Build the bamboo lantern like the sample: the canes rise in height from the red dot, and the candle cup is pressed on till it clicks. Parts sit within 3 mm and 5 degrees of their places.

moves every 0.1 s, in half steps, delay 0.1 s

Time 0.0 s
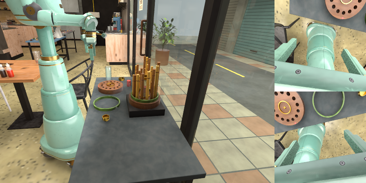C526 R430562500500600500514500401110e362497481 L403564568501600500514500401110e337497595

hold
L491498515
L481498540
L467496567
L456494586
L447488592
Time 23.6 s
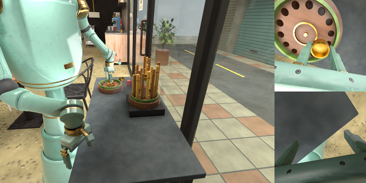C526 R446631362500600500462500408110e377565380 L451619541501600499532499405040e400520568

L491508545e477502494
L494514525e481516487
L499518510e491518489
L498518502
L500510498
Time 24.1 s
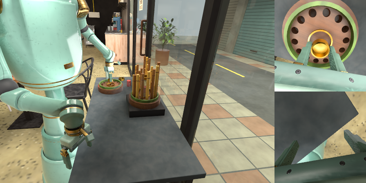C526 R446631362500600500462500408110e377565380 L449622550501600500531500405040e396520567

hold
hold
hold
hold
L500502500
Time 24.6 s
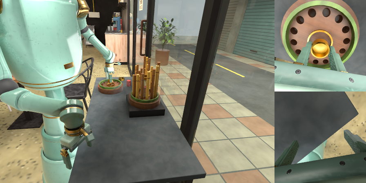C526 R446631362500600500462500408110e377565380 L449623550501600500531500405040e396521566

L500504500
L500506500
L500506500
L500508500
L498508500
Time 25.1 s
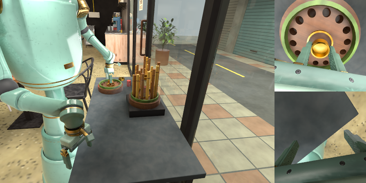C526 R446631362500600500462500408110e377565380 L449625550501600500531500405040e396522566

L498508500
L500508500
L500508500
L500508500
L500508502
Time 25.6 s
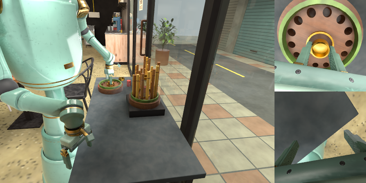C526 R446631362500600500462500408110e377565380 L449627550501600500531500405040e397524565

L500508500
L500506500
L500506500
hold
hold
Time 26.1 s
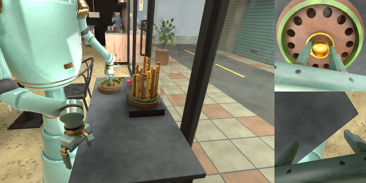C526 R446631362500600500462500408110e377565380 L449628550501600500531500405040e397524565

L500502500
L500498500
hold
L500496500
hold
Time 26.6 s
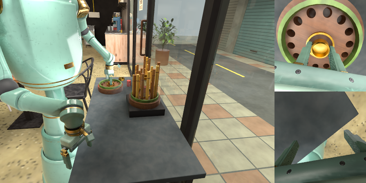C526 R446631362500600500462500408110e377565380 L449628550501600500531500405040e397524565

hold
L500498500
hold
hold
hold
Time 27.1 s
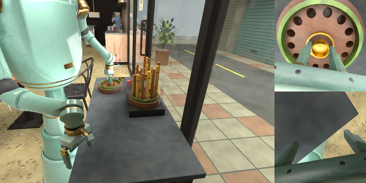C526 R446631362500600500462500408110e377565380 L449628550501600500531500405040e397524565

L500500500500500500514
L500500500500500500512
hold
hold
L500492500
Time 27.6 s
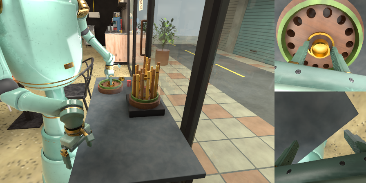C526 R446631362500600500462500408110e377565380 L449628550501600500531500405052e397524565

L500478500
L504470502
L515474509
L535480517500502498505
L565484531502508494500
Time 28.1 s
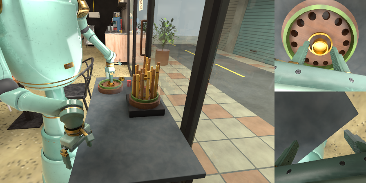C526 R446631362500600500462500408110e377565380 L451623551501600500531500405052e397521567

L586486544503512490500
L596490549505514486497
L598494547505514486500
L596500545503514486500
L585504542503512488500
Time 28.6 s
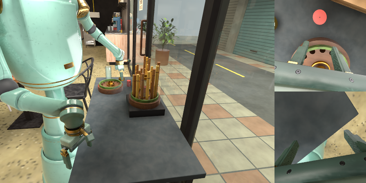C526 R446631362500600500462500408110e377565380 L475620563512599502520500402054e410520569

L565508531503508492500
L542512519502504494500
L521514510
L506512504
L500506500
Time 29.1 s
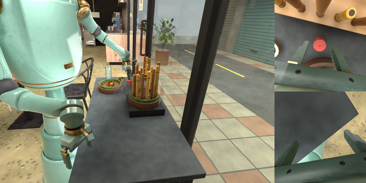C526 R446631362500600500462500408110e377565380 L488623569518598502515500401054e420525567

hold
hold
L500500500
hold
L500504500
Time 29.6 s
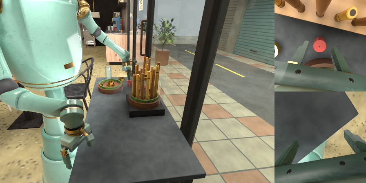C526 R446631362500600500462500408110e377565380 L488624569518598503515500401054e420526567

L500516500500502500500
L500530500
L500538498
L498538498
L498528500
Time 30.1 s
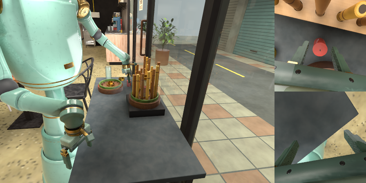C526 R446631362500600500462500408110e377565380 L488631569518598502514500401054e422530564

L500516500
hold
hold
L498498500500500500460
L498498500500500500460
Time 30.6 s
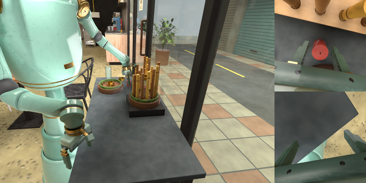C526 R446631362500600500462500408110e377565380 L488634569518598502514500401054e423533562

L500500500500500500460
L500500500500500500490
L500498500500500500490
L500486500500500500490
L500468500
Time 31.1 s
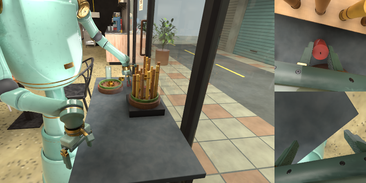C526 R446631362499600500462500408110e377565380 L488634569518598502514500401032e423533562

L496458498
L490458495
L477448486e470460524
L460434477
L441432466e433454521
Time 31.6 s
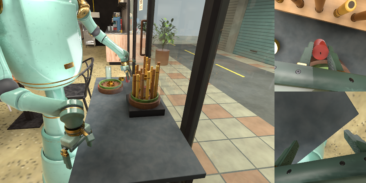C526 R446631362499600500462500408110e377565380 L484621567518598503514500401032e418525567

L429442461e408484499
L419458460e385518471
L413474461e378536447
L411486461e380542431
L415494460e389542418
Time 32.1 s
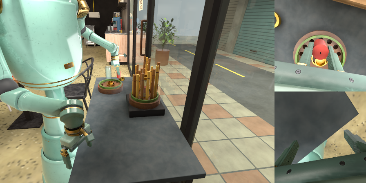C526 R446631362499600500462500408110e377565380 L464609557518598502514500401032e393522565

L431500467e414536422
L450504476e441528434
L469512486e466526450
L485522491e485526465
L496524496e498522478
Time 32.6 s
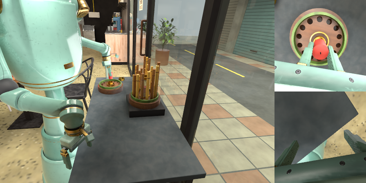C526 R446631362500600500462500408110e377565380 L450610551518598503514500401032e372531547

L498520498
L498514500
hold
L500500500
hold
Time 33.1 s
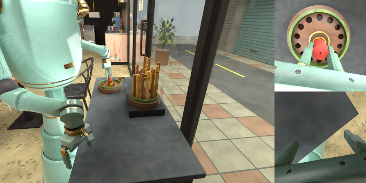C526 R446631362500600500462500408110e377565380 L450614550518598502514500401032e372534543

hold
L500500500
L498504500
L498508500
L500510500
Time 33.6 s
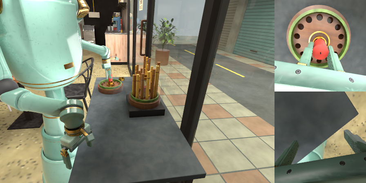C526 R446631362500600500462500408110e377565380 L449615550518598502514500401032e372534543

L500508500
L500508500
L500510500
L500510500
L500510498
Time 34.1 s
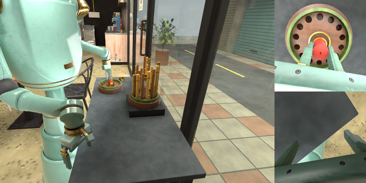C526 R446631362500600500462500408110e377565380 L449618550518598502514500401032e373535543

L500510498
L500508500
L498508500
L500506500
L500502500
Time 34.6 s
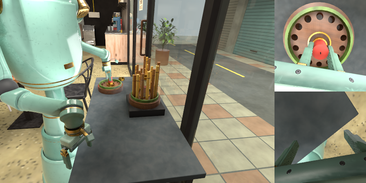C526 R446631362500600500462500408110e377565380 L449620550518598502514500401032e374537542

hold
hold
L500500500500500500515
L500500500500500500512
hold
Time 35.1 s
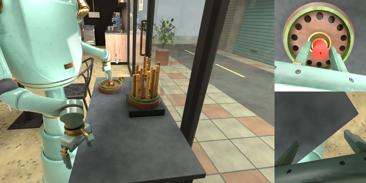C526 R446631362500600500462500408110e377565380 L449620550518598502514500401045e374537542

hold
L500490500
L500470500
L500456500
L500458500e488484505
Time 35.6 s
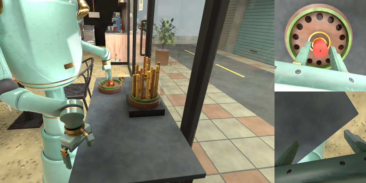C526 R446631362500600500462500408110e377565380 L450616550518598502514500401044e373535543

L499468508e489496493
L494476529e491504487
L488482553500500502535e493506487
L480484578498500506500e503512490
L475486592499500510500e512512501
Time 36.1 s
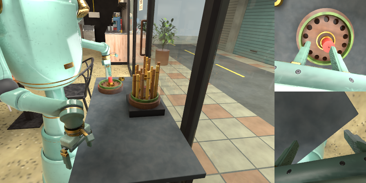C526 R446631362500600500462500408110e377565380 L448609558517599502514500401062e371534542

L472488598499500512500e518498523
L474486600499500512500e524498526
L474486602499500510500e530496530
L474490600501498510500e533488538
L474492600501498512500e535482543
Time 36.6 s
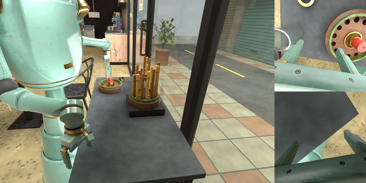C526 R446631362500600500462500408110e377565380 L440606585507600500514499401079e376535546

L475494594501500510500
L480498578501500508500
L486500557
L491502537
L496504520
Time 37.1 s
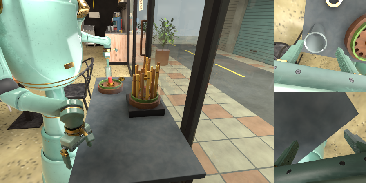C526 R446631362500600500462500408110e377565380 L435605605500600500514499401079e385531556

L497504508
hold
L500500500
hold
L500504500
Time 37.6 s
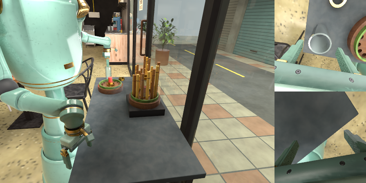C526 R446631362500600500462500408110e377565380 L435606607500600500514500401079e387531556

L500516502
L502528502
L502536500
L500538500
L500536500
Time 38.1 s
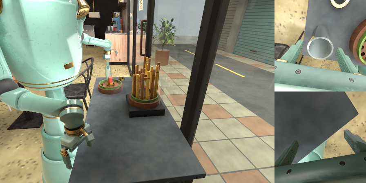C526 R446631362500600500462500408110e377565380 L435612607500600500514500401079e389533556

L500528500
L500518500
L498512500
hold
hold
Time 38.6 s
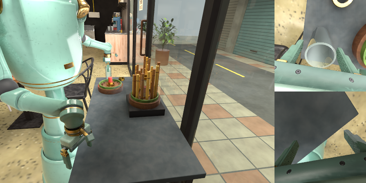C526 R446631362500600500462500408110e377565380 L435618608500600500514500401079e393536555

L500498498500500500460
L500498498500500500460
L500500500500500500460
L500500500500500500490
L500498500500500500490
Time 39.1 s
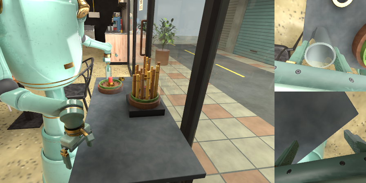C526 R446631362500600500462500408110e377565380 L435618607500600500514500401059e392536555

L500486500500500500490
L500468500
L502460494
L503462484
L509458463
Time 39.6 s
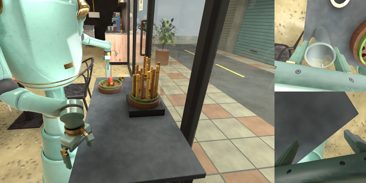C526 R446631362500600500462500408110e377565380 L435612606500600500514500401059e390534556

L515448441e459490485
L518440424e460504473
L520436416e464504473
L521436414e472508472
L521438414e480512473
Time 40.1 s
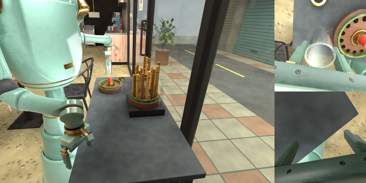C526 R446631362500600500462500408110e377565380 L439597589500600501514501401059e379533551

L521442412e486512479
L523444410e488496495
L525456406e492488505
L525472402e502508494
L523488410e509522485
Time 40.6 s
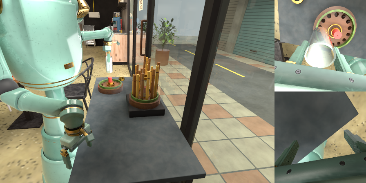C526 R446631362500600500462500408110e377565380 L445583565500600501514501401059e375533547

L520500424e511520489
L512510449e508514493
L506516471
L503526488
L502540496
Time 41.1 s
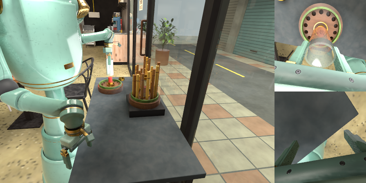C526 R446631362500600500462500408110e377565380 L449585550500600500514500401059e377538544

L500546500
L500546500e503530462
L500546500
L500546500
L498536500
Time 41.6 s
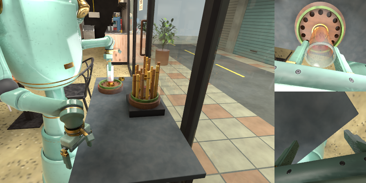C526 R446631362500600500462500408110e377565380 L449598550500600500514500401059e378545535

L498524500
L498514498
L500504498
hold
hold
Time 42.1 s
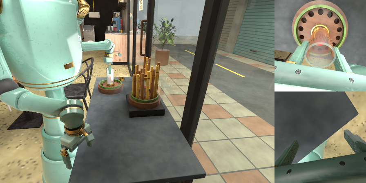C526 R446631362500600500462500408110e377565380 L449603550500600500514500401059e378547532

hold
L502500502500500504500
L504504502499500508500
L504506502499500510500
L504506502499500508500
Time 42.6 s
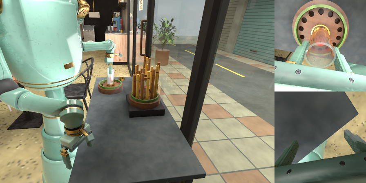C526 R446631362500600500462500408110e377565380 L450604550496600500514500401059e380547534

L504506502498500506500
L502504502
L502502500
L504502500
L504502500
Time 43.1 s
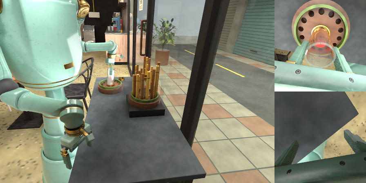C526 R446631362500600500462500408110e377565380 L451606551493600499515500401059e384548536

L502500500502500498500
L498502500502500494500
L496504500501500492500
L494506498501500490500
L492508501501500492500
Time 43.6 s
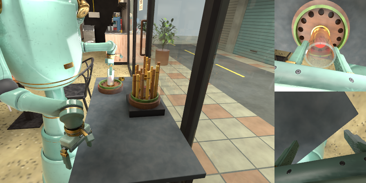C526 R446631362500600500462500408110e377565380 L450606550496600500514501401059e382548535

L504500502498500502500
L506500504498500504500
hold
hold
hold
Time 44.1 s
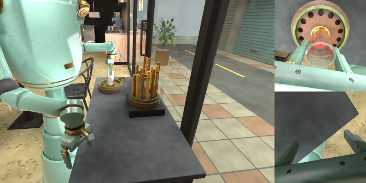C526 R446631362499600500462500408110e377565380 L450606551496600500514500401059e382548534

hold
L502482502500500498500
L502470502500500496500
L496478498502500494500
L494494496501500492500
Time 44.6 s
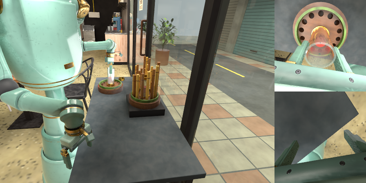C526 R446631362499600500462500408110e377565380 L451603551499600500514500401059e381547535

L496502498
L498504500
hold
hold
hold
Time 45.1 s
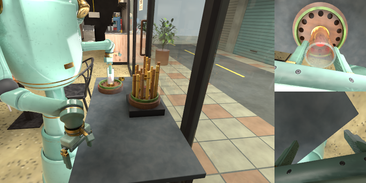C526 R446631362499600500462500408110e377565380 L450603551501600500514500401059e378547533

hold
hold
L500502500500500504500
L500506500499500510500
L504508500499500512500
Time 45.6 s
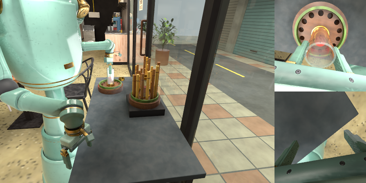C526 R446631362500600500462500408110e377565380 L450604550499600500514500401059e379547533

L506506500499500510500
L504504500
L500504500
L502502500
L504500500
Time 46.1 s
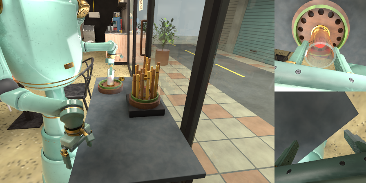C526 R446631362500600500462500408110e377565380 L451606550494600499514500401059e383548536

L504500500500500498500
L498502500500500496500
L496502500502500494500
L494502498501500492500
L494502498501500492500
